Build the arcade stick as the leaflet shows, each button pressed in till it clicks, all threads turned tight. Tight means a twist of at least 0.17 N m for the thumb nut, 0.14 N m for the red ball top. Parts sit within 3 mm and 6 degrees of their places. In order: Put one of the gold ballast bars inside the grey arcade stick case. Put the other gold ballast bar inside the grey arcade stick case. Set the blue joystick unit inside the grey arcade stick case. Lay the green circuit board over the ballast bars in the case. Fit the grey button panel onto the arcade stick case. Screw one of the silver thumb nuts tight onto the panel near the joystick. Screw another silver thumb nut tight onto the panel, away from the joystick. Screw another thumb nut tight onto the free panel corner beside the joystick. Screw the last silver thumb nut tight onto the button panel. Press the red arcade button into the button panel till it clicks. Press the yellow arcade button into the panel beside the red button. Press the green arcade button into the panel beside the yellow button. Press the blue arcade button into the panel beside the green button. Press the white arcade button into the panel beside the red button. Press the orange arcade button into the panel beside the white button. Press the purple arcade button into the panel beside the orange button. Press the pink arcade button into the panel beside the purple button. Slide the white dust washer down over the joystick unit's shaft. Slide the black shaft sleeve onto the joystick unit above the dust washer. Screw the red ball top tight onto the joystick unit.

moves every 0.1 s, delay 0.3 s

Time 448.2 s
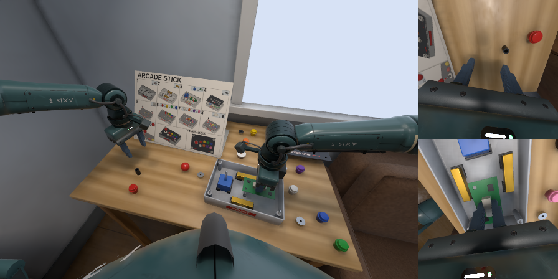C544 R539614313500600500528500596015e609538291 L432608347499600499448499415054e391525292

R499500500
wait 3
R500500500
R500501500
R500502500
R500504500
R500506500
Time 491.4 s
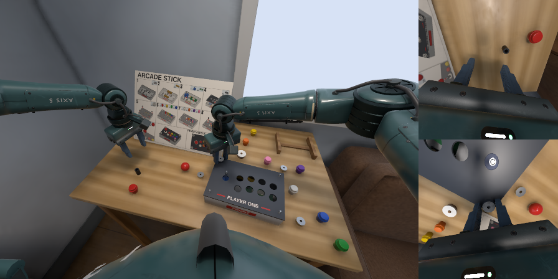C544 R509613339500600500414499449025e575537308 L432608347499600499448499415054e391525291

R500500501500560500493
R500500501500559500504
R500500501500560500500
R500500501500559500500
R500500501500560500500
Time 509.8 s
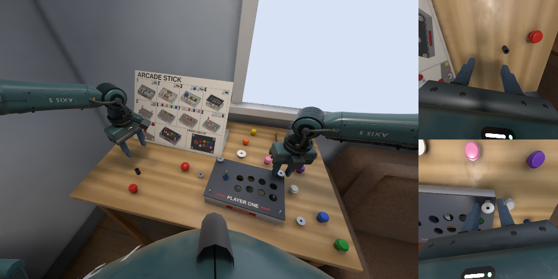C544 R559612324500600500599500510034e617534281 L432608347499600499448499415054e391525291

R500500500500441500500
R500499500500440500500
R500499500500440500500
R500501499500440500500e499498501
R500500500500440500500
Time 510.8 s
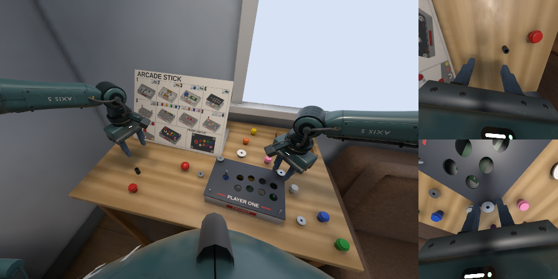C544 R559612324500600500440500580034e617532281 L432607347499600499448499415054e391524291

R500500500500440500500
R500500500500448500484e500497500
R500500500500487499500
R500500500500531499500
R500500501500555500500
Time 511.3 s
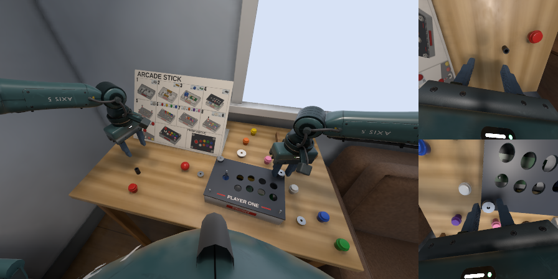C544 R559612324499600500401499486034e617533281 L432607347499600499448499415054e391524291

R500500501500560500500e499500501
R500500501500560500495
R500500501500560500500
R500500501500560500500
R500500501500559500500e500499500
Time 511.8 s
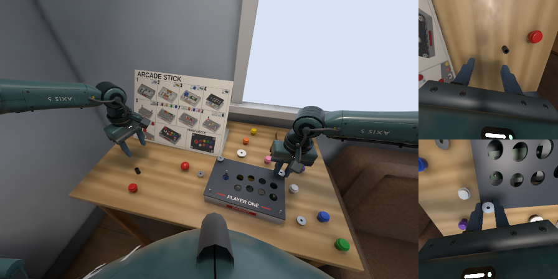C544 R559612324500600499404500527023e617532282 L432607347499600499448499415054e391524291

R501500501500559500500
R501500501501560500500
R501500501501561500500e501500499
R501500501500560500500
R501500501500559500500
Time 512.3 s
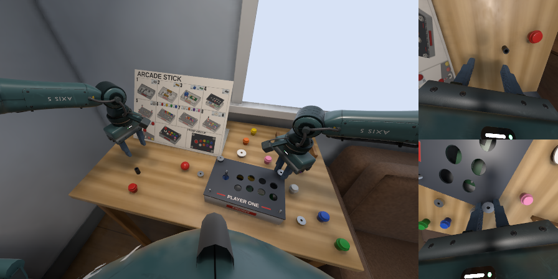C544 R559612324500600499466501594023e617532282 L432607347499600499448499415054e391524291

R501500501500560499500e499500501
R501500501500560499500
R501500500500560500500
R501500500501560500500e502500498
R501500500500559499500
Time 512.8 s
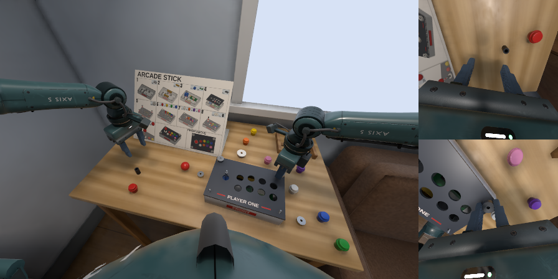C544 R559612324500600499574500568023e617533282 L432607347499600499448499415054e391524291

R501500500500559500500
R501500500500559500500e501500499
R501500500500560499500
R501500500500560499500
R501500500500560500500e501500499
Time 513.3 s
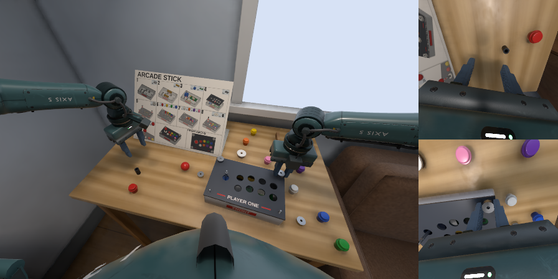C544 R559612324500600500595500469023e617534281 L432607347499600499448499415054e391524291

R501500500500556500500
R501500500500537500500
R501500500500514500500
hold
hold
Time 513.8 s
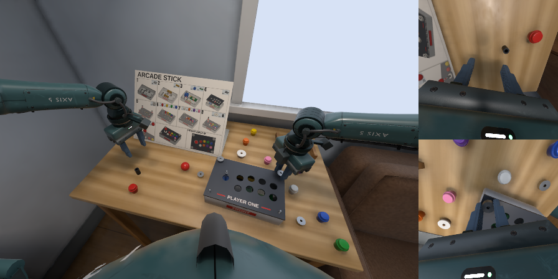C544 R559612324500600500521500402023e618534281 L432607347499600499448499415054e391524291

R501500500500476499512
R501500500500453499500
R501500500500441500500e498497501
R500500500499440500500
R499499500500439500500
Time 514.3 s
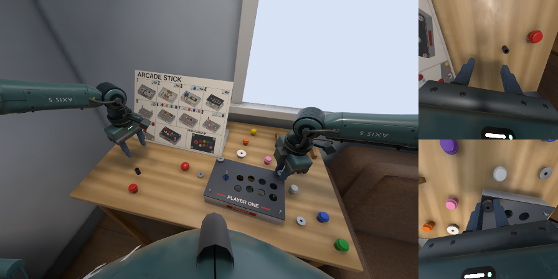C544 R559612324500600500510500401023e618535281 L432608347499600499448499415054e391524291

R499499500500440500500
R500501500500440500500e499498501
R500501501500441500500
R499500501500440500500
R500500500500440500500
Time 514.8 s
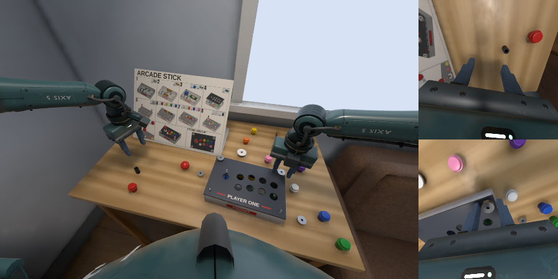C544 R559611324501600500595499468035e617533281 L432606347499600499448499415054e391524291

R500500500500441500500e500497500
R500500500500441500500
R499500500500440500500
R500500499499441500500
R500500499499440500500e499498501
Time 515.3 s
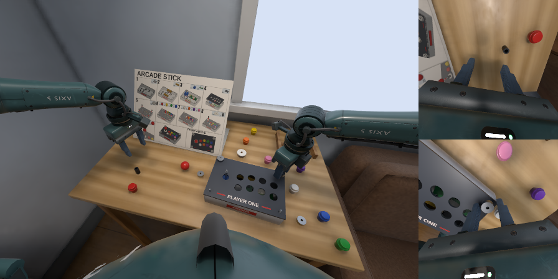C544 R559612324500600500575500567035e617533281 L432607347499600499448499415054e391524291

R500500500500440500500
R500500500500440500500
R500500500500440500500
R500500500500440500500e500498500
R500500500500441500500
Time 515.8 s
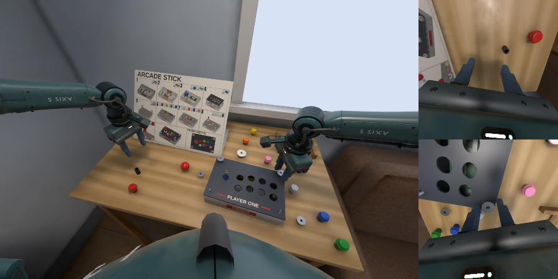C544 R559612324500600500478500597035e617533282 L432607347499600499448499415054e391524291

R500500499500440500500
R500500500500440500500e501498499
R500500500500441500500
R500500500500448500484
R500500500500487500500
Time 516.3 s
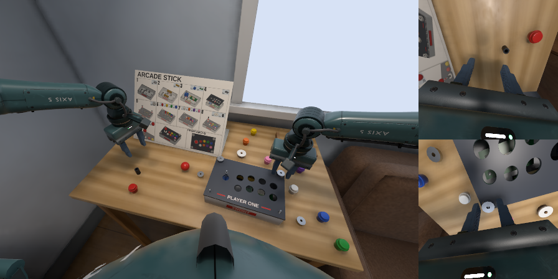C544 R559612324500600500404500528035e617533282 L432607347499600499448499415054e391524291

R500500500500530500500e500498500
R500500500500555500500
R500500500500559500500
R500500501500560500493
R500500501500560500504e499499501
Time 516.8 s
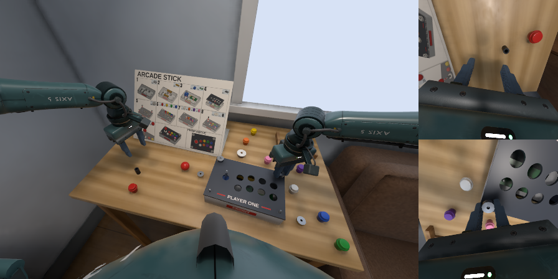C544 R559612324500600500401500486024e617532282 L432607347499600499448499415054e391524291

R500500501500560500500
R500500500500560500500
R500500500500559500500
R500500500500560500500e500499500
R500500501500560500500
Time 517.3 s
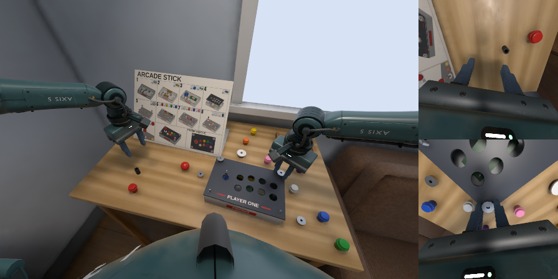C544 R559612324500600500439500579023e617532282 L432607347499600499448499415054e391524291

R500500501500560500500
R500500501500560500500
R500500501500560500500e500499500
R500500501501560500500
R501500501501561500500
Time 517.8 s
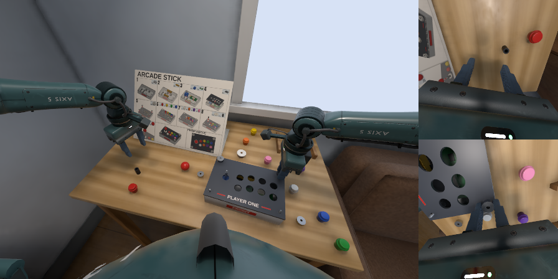C544 R559612324500600499539500592023e617533282 L432607347499600499448499415054e391524291

R501500501500559500500
R501500501500560500500e500500500
R501500501500559499500
R501500501500560499500
R502500501500560499500e500500500
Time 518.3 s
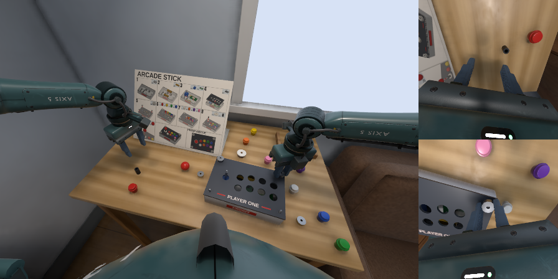C544 R559612323500600499599500510023e617534281 L432607347499600499448499415054e391524291

R502500501500560499500
R502500500500560499500
R502500500500556499500
R502500500500536499500e500498500
R502499500500514499500
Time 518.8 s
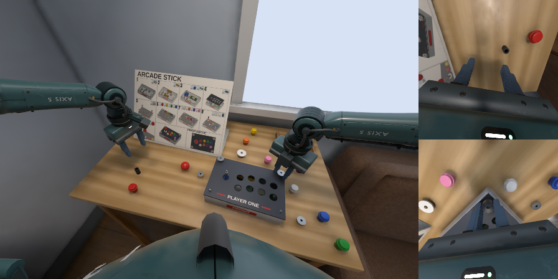C544 R559612324500600499558500418023e617534281 L432607347499600499448499415054e391524291

hold
hold
R500500500500500500500
hold
hold
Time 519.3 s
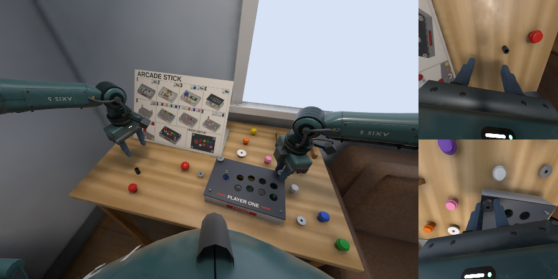C544 R559612324500600500508500400023e617534281 L432607347499600499448499415054e391524291

hold
R501500500500476499512
R502500500500452499500
R502499500500441500500
R501500500500441500500e501497499
R500500500500440500500
R499500501500440500500
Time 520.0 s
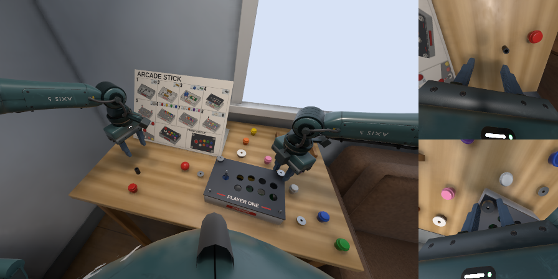C544 R559612324501600500539499408035e617534281 L432607347499600499448499415054e391524291

R500500501500441500500
R500500500500441500500e500497500
R500500500500441500500
R499500500500441500500
R500500500500441500500
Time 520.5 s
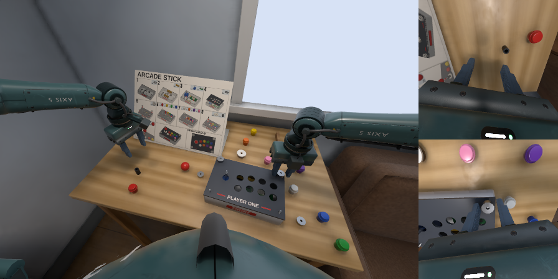C544 R559612324500600500600500500035e617534281 L432607347499600499448499415054e391524291

R500500500500441500500e498498501
R500500500500440500500
R499500500500440500500
R499499500500440500500
R500500499500441500500e499498501
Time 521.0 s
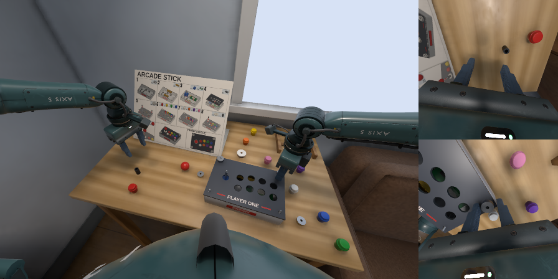C544 R559611324500600500550500587035e617532281 L432606347499600499448499415054e391524291

R500500499500441500500
R500500500500440500500
R500501500500440500500
R500500500500441500500e500497500
R500500499500441500500
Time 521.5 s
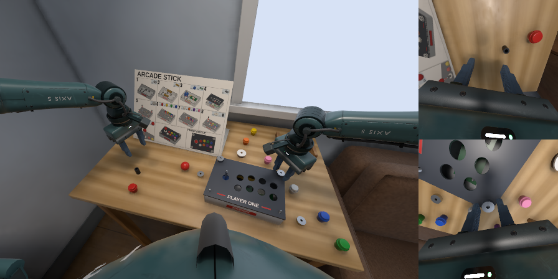C544 R559612324500600500458500591035e617532281 L432607347499600499448499415054e391524291

R500500500500440500500
R500500500500440500500
R501500500500448499484e499499501
R500500500500487499500
R500500500500531500500
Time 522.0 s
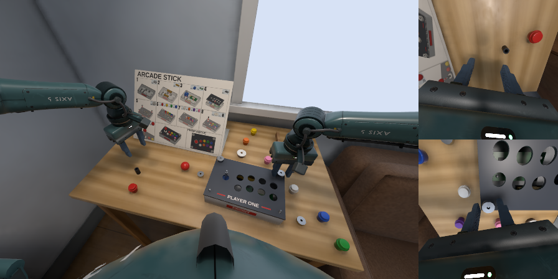C544 R559612324500600500400500497035e617532281 L432607347499600499448499415054e391524291

R500500501500555500500e500499500
R500500501500559500500
R500500501500560500493
R500500501500560500504
R501500501500560500500e500499500
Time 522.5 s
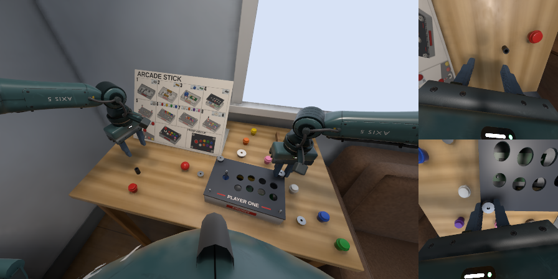C544 R559612323500600499401500516024e617532282 L432607347499600499448499415054e391524291

R501500501500560500500
R501500501501560499500
R501500501500560499500
R501500501500560500500e501499499
R501500501500560500500
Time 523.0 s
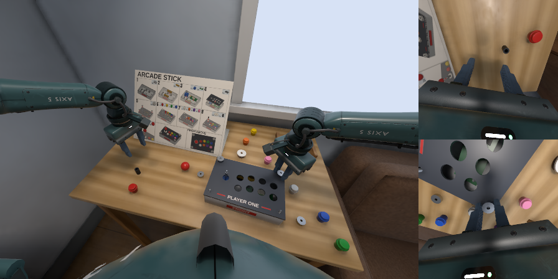C544 R559612324500600499457500590024e617533282 L432607347499600499448499415054e391524291

R501500501500559499500
R501500501500559499500e499499501
R501500501501560500500
R501500500501560500500
R502500500500560500500
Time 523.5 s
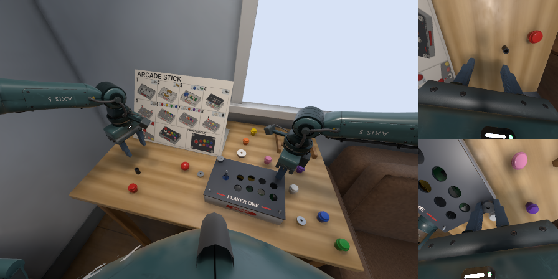C544 R559612324500600499557501582023e617533282 L432607347499600499448499415054e391524291

R502500500500560499500e499499501
R502500500500559499504
R501500500500558500500
R501500500500545500500
R501500500500529500500
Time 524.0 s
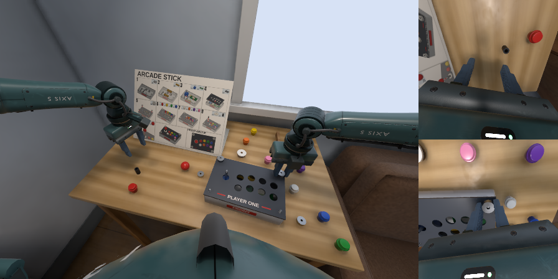C544 R559612324500600500598500480023e617534281 L432607347499600499448499415054e391524291

R501500500500521500500
R501500500500520500500e500497500
R501500500500520500500
R501500500500522500500
R501500500500535500500
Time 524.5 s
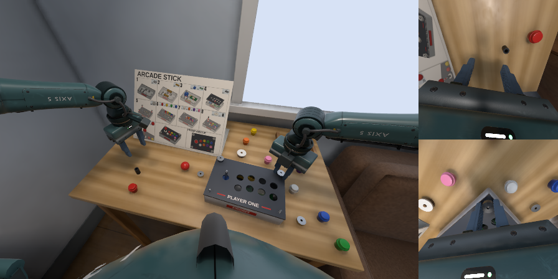C544 R559612324500600500566500425022e618534281 L432607347499600499448499415054e391524291

R501500499500546500500
R501500499500535500500
hold
hold
hold
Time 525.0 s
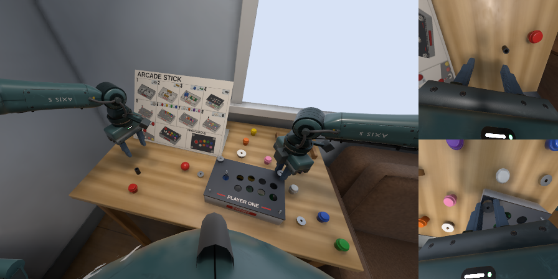C544 R559613324500600500521500402022e618535281 L432607347499600499448499415054e391524291

R501500500500477500512e500496500
R501500500500453500500
R500500500500440500500
R500500500499440500500
R500500500500441500500e498497501
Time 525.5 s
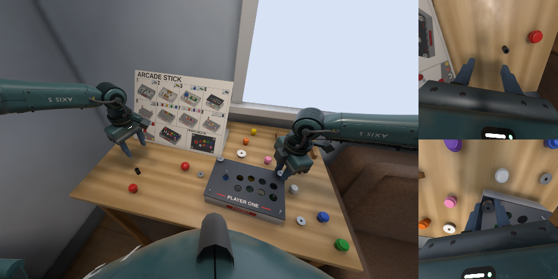C544 R559613324500600500528500404030e618535281 L432608347499600499448499415054e391525291

R500500500500441500500
R499500500500440500500
R499499500500440500500
R500500500500440500500e499498501
R500500500500440500500
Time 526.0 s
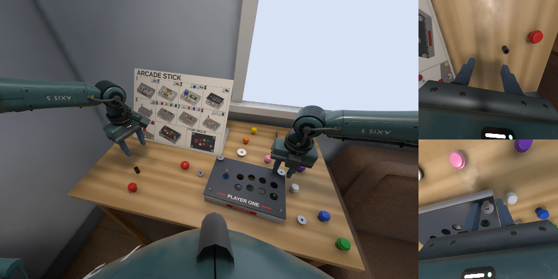C544 R559611324501600500598499478034e617532281 L432606347499600499448499415054e391524291

R500500501500440500500
R500501500500441500500
R500500500500441500500e500498500
R499500499500440500500
R499500500500440500500
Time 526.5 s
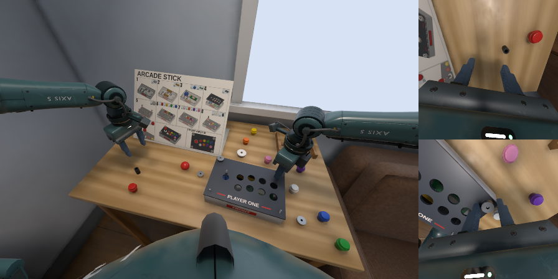C544 R559612324500600500567500575034e617533281 L432607347499600499448499415054e391524291

R500500500500441500500e500499500
R501500500500441500500
R500500500500441500500
R500500500500441500500
R500500500500440500500e500497500
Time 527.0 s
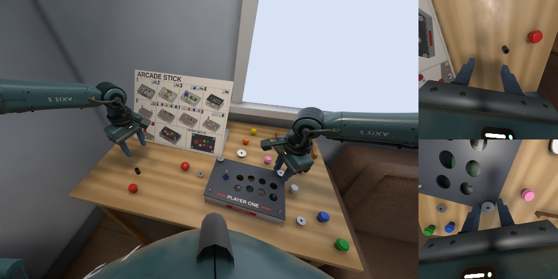C544 R559613324500600500467500594034e617533281 L432607347499600499448499415054e391525291

R500500499500440500500
R500500500500441500500
R500500500500440500500
R500500500500448500484e500498500
R500500500500487499500
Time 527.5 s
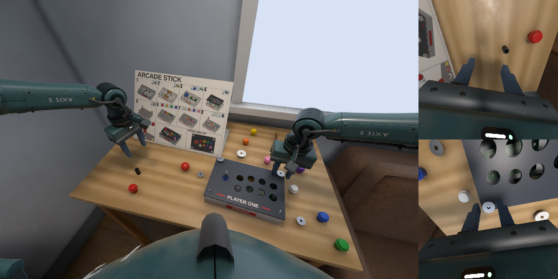C544 R559613324500600500402500518034e617533281 L432608347499600499448499415054e391524291

R500500500500530499500
R500499501500554500500
R500499501500560500500e501499499
R500499501500561500493
R500500501500559500504
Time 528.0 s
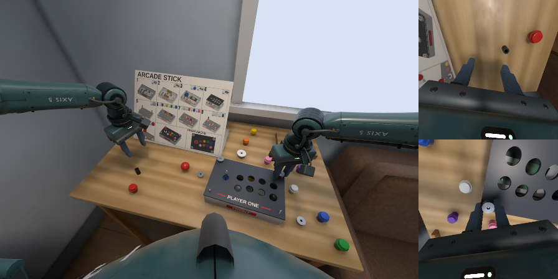C544 R559613323500600499400500495024e617533282 L432607347499600499448499415054e391524291

R500500501500559500500e500499500
R501500501500559500500
R501500501500560499500
R501500501500560499500
R501500501501560499500e499499501
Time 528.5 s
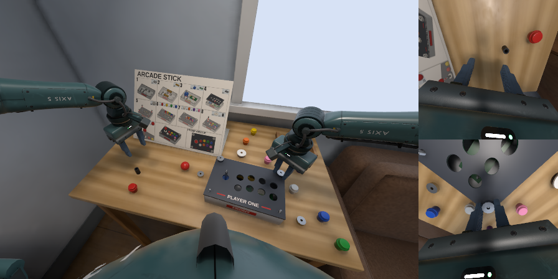C544 R559612324500600499447500585024e617533282 L432607347499600499448499415054e391524291

R500500501501560500500
R500500501501560500500
R500500501501559500500e501500499
R501500501501560500500
R501500501501560500500
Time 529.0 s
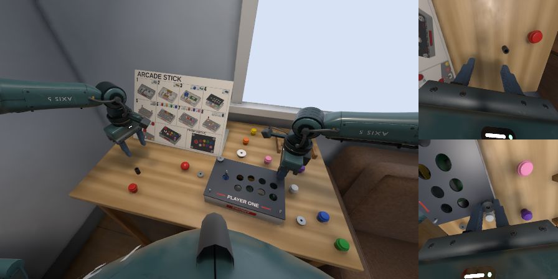C544 R559612324500600499540500592023e617533282 L432607347499600499448499415054e391524291

R501500501501560500500e501500499
R501500501500559499500
R501500501500560499500
R501500501500560499500
R502500501501560499500e501499499
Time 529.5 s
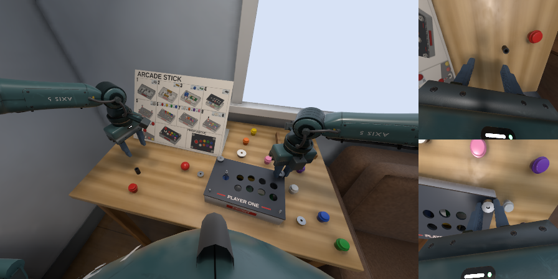C544 R559612324500600500599500511023e617534281 L432607347499600499448499415054e391524291

R502500501500559499500
R502500500500560499500
R502500500500556499500e500499500
R502500500500536499500
R502500500500515499500
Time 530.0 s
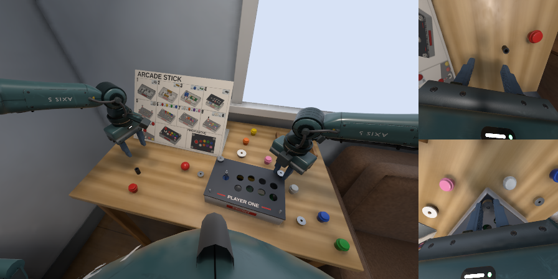C544 R559613324500600499558500418023e617534281 L432607347499600499448499415054e391524291

hold
hold
R500500500500500500500
hold
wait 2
R501500500500477499511
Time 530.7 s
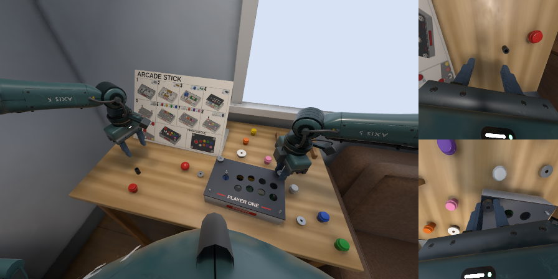C544 R559613324500600499507500400023e617534281 L432607347499600499448499415054e391524291

R502500500500454499500
R502500500500444500500
R501500500500443500500e501497499
R500500500500444500500
R499500500500443500500
R499500500500443500500
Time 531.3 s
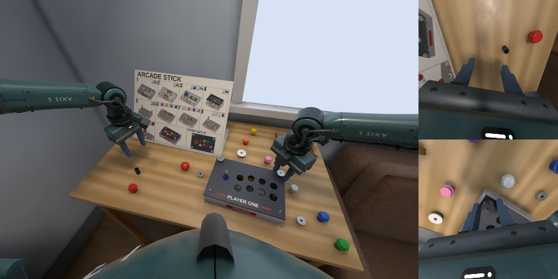C544 R559613324501600500556499417034e617535281 L432607347499600499448499415054e391524291

R500500500500443500500e500497500
R500500500500443500500
R500500500500444500500
R499500500500444500500
R500500500500443500500
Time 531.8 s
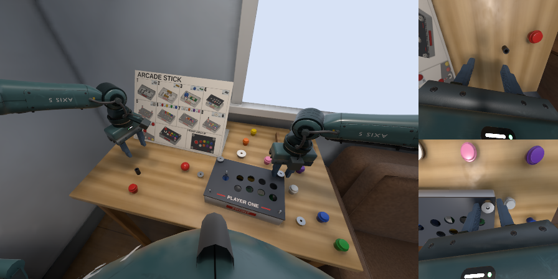C544 R559613324500600500600500503034e617534281 L432608347499600499448499415054e391525291

R500500500500443500500e498497501
R500500500500443500500
R499499500500442500500
R499499500500443500500
R500500500500444500500e498498502
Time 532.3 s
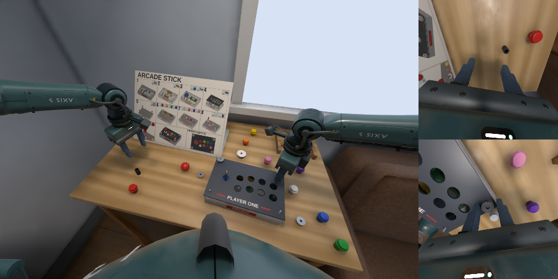C544 R559613324500600500551500586034e617533281 L432607347499600499448499415054e391524291

R500500500500443500500
R500500500500442500500
R500501499500451500485
R500500500500489500500
R500500500500529500500e500498500
